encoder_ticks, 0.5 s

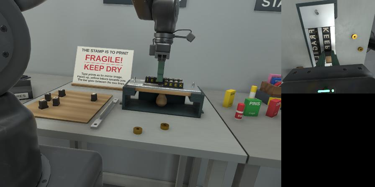R joints 18 43 83 0 54 74, 534 -223 118, 0 0 -100, -100 3 0, 18. Torso joints 468. Base. Camera -85 -207 251, 95 8 -31, 10 -99 6
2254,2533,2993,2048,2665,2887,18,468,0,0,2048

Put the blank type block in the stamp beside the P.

2256,2548,2997,2048,2645,2884,12,468,0,0,2048
